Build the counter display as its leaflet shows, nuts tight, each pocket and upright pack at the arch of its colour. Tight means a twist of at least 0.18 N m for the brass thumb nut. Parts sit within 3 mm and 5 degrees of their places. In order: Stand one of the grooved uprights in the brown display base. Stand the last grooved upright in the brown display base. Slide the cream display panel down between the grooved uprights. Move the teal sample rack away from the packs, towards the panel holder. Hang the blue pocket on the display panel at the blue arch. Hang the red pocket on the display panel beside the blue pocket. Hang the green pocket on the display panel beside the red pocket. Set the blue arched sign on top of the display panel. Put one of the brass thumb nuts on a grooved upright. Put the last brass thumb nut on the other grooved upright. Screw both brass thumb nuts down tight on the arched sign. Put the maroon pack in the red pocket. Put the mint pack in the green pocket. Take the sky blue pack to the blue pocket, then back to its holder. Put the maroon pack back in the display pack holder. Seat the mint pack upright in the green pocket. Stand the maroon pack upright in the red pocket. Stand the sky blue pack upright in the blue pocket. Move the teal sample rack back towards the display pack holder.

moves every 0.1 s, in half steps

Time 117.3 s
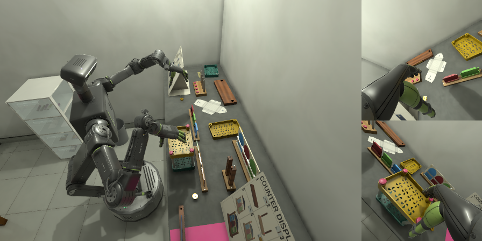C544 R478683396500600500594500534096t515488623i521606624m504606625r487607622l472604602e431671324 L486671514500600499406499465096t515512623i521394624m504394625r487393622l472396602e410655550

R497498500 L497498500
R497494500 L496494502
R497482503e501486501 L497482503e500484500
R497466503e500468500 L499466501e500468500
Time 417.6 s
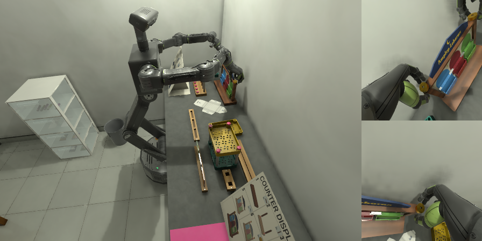C544 R586685530499600500596501470035t514522625i524572626m506572625r490541561l479540555e526630469 L576687606501600499404501528035t516478624i524428625m506428625r490459561l478460556e483647642

R498500496500470500500t501501500m500499500l500500503e499496477 L497496497501466501500r500500504l500500503
R498498496500440500500r500500502l500500502 L498496496501436501500i500501500r500500502l500500502
R497496494501426501500r500500502 L498496493500422500500r500501503l500500502
R497498494501424501500r500500502l500500502 L498496493499418499500r500500502l501501502
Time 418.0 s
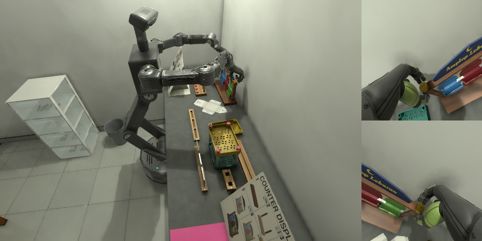C544 R586686529499600499599501514034t515522625i524572626m506571625r490541564l478540558e525630460 L576687605500600499402500482034t515478625i524429625m506429625r490460565l478461559e485647640

R498498496501424501500r500500502l500500501e495512459 L500496494499418499500r500500502
R499498499501428501500 L500496497499424501500
R500496497501456499500r500499501l501499501 L499496499499452501500
Rr500499501
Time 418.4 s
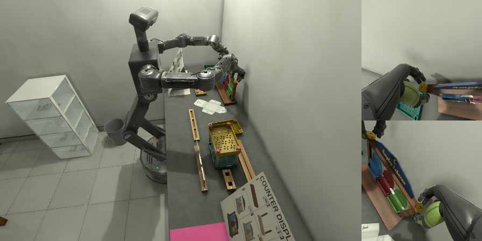C544 R587686529499600499585501552034t515522624i524572626m506571625r490540566l478539559e524632453 L576686605500600498419499441034t515478625i524429625m506429625r490460566l479461560e492647634

hold
Rt500506500i500493500m500494500 Lt500493500i500506500m500506500
Rt500503500i499497500m500499500 Lt500497500i499502500m500502500
Rt501513497i499494498m500494498r500501498l500501498 Lt501487497i499506499m500506498r500500498l500500499
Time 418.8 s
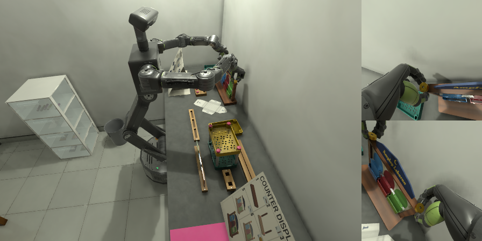C544 R586686529499600499585501552027t515526624i524567626m506568625r490540566l479539560e524632452 L576686605500600498419499441026t515474625i524432625m506432625r490460566l479461560e492647634

Rt500505500i500494500m500495500r500501500l500501500 Lt500495500i500505500m500505500r501500500l501500500
Rt500501500i500496500m500496500 Lr501500500
Rt501500500i500501500m500501500r500500501l500500501 Lt500496499i500503499m500502499
Rt502514496i499497498m500497498r500500499l500500499 Lt501483494i498506497m500506496r499500497l500500498
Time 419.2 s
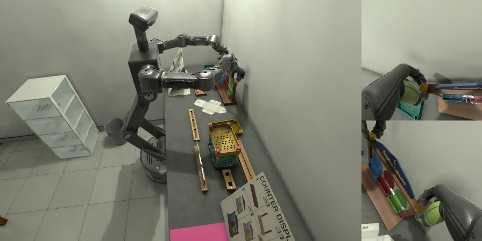C544 R586685529499600499585501552023t515527624i524566625m506565625r490541566l479540560e524632452 L576686605500600498419499441021t515471624i524434625m506434625r491460566l479461559e492647634

Rt503525491i499492497m500491496r500500497l500500497 Lt503473489i498511496m499511495
R499498499500502500500t503528489i498488496m500488495l501500497 L499498499501504499500i498513496m499512495l500500497
R497498500500520500500t503525490i498487496r500500497 L499498499501524499500t503475490i498515496m499514495r500500497l501500497
R496498502500542500500t503525491i498486496m499487495r500500497l501501498 L496498499501548501500
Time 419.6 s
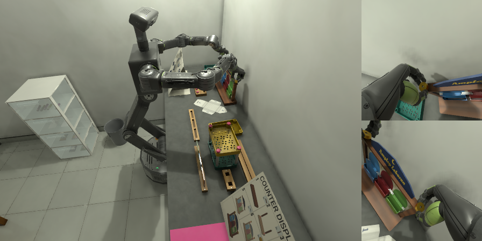C544 R586686529499600499590502543018t513532623i524565625m506565624r490541562l479540556e524632453 L576686605500600499412500452018t516468623i524434625m505434625r490460562l479461556e491648635

R496496502500552500500t505525491i498486496l500500498 L494498500500558500500i498516495r500500497l501499498
R497498500500552500500t507526490r500500497l500500498e504484531 L497498500500560500500r500500497l500500498
R499498499499552499500t509526489i498488496r500500497l500500498 L497498500500560500500
R499498499499552499500t511527489m500486494l500501498 L499498499500558500500t498483494i498511497m501509497r500499497l500500498
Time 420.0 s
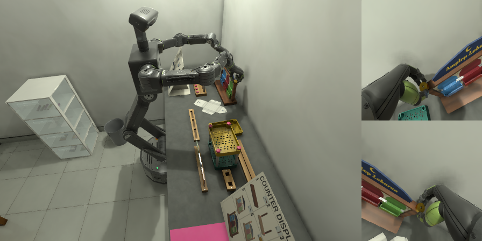C544 R586686530499600499600501506018t509531623i524563625m505565625r490541559l479540554e525629459 L576686605500600499400500495017t518468623i525435625m505436625r490460559l479461554e485648640

R499496499500552500500r500501497l500501498 L499498499500558500500t498484495i498510497m501508497l500499498
R499496499500550500500 L499498499501556499500t497484495
R498498496499532499500t513527490l500501498 L497498497500536497500t497481493i497512496m501509496r500499499l500499499e497496503
Ri498491497m499484494r499501499 Lt497477491i497513496m500510496l500499499
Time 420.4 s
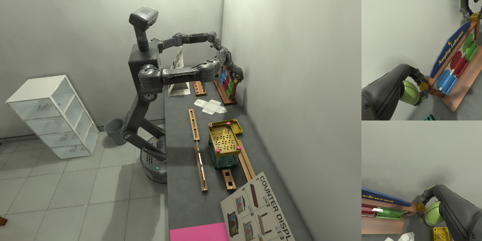C544 R586686530499600499598500478018t512531623i524562624m506566625r491542557l478541552e526629467 L576686606501600499404501527018t519468624i524435625m506436625r490459557l478460552e483647641

R498496493 L497498497t497475490i497514496m500511495r500499499
Li498514495r499499499l500499499
Rt507520493i498493498m500487495 Lt498481493i499511496m501509496
Rt502507498i499497499m500496498 Lt499494498i500504499m500503499r500500501
Rt500499500i500501500m500501500 Lt500501500i500499500m500499500r501501501l500501501
Rt500497500i500503500m500503500 Lt500503500i499497500m500497500
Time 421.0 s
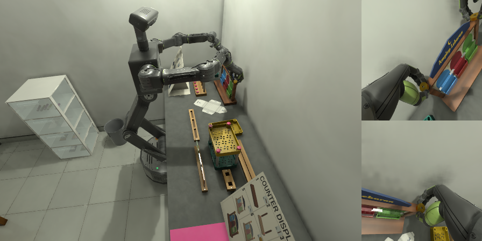C544 R586686530499600499597500478020t513530624i524563625m506567625r490542556l478542551e526629467 L576686606501600499404501527019t519469624i524434625m505435625r490458557l478459551e483647642

Rt500496500i500505500m500505500 Lt499505500i499495500m500495500
Rt501493500i500507500m500506500r500500503l500498504
Rt502493500i500508500m500502500r500499504l500499503 Li500498500m500497500
Rt502496500i500504500r500498507l501498506 Lt498503500r500501502l501500502
